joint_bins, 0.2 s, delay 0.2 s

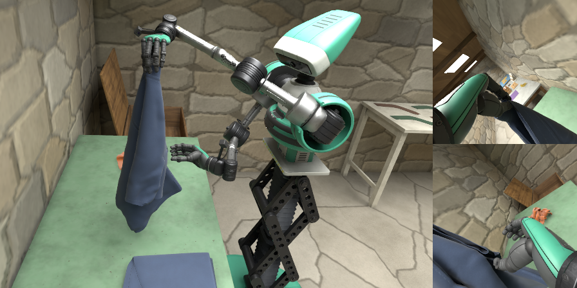R joints 33 -3 -74 85 -59 -113 172, 470 27 1132, 100 -2 -5, -2 -100 0, 57, tips 15 11 124, 21 83 126, 4 83 126, -13 84 122, -28 85 109. L joints 118 -24 -119 15 57 -114 72, 570 89 1467, 9 59 -81, -35 -74 -58, 0, tips 16 -37 126, 21 -51 126, 7 -49 126, -12 -47 122, -28 -49 109. Torso joints 428. Base. Camera 566 1079 1750, -21 -86 -47, -98 18 11

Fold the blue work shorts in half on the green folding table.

131 129 129 134 128 128 122 153 128 128 128 128 128 128 128 128 128 128 128 128 128 128 128 128 128 127 127 129 128 128 0 128 128 128 128 128 128 128 128 128 128 128 128 128 128 128 128 128 128 128
